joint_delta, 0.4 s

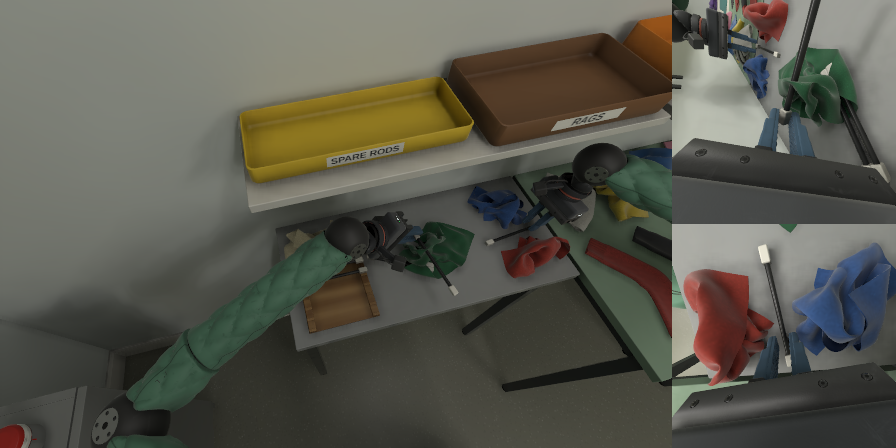R joints 85 64 -83 106 98 -86 -56, 737 -361 37, -3 21 -98, 99 14 0, 16. L joints 70 42 -68 113 92 -46 -105, 745 -31 95, 18 -83 -53, -11 52 -85, 15. Torso joints 453. Base. Camera 417 211 748, 52 -9 -85, -21 -98 -3

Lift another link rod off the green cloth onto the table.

R501496515515514509518507 L500500500500500500500492 B500500500
